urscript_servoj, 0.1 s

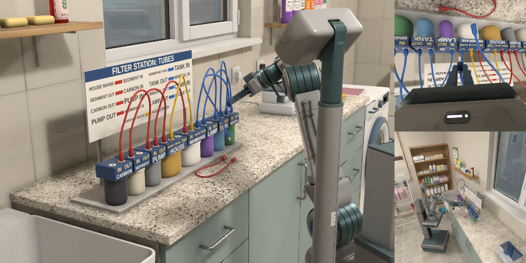R joints -11 18 -42 83 68 76 -88, 642 -34 1138, 56 60 -57, -73 69 0, 12. Torso joints 369. Base. Camera -928 884 1523, 86 -43 -26, -45 -89 -2
servoj([-0.1939, 0.3219, -0.7244, 1.4467, 1.1836, 1.3190, -1.5367])
rq_move(226)
set_torso([0.369])
set_base([0.000, 0.000, 0.0000])

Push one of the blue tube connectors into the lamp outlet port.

servoj([-0.2262, 0.3861, -0.7277, 1.4265, 1.2097, 1.1349, -1.4416])
rq_move(255)
set_base([0.000, 0.000, 0.0001])
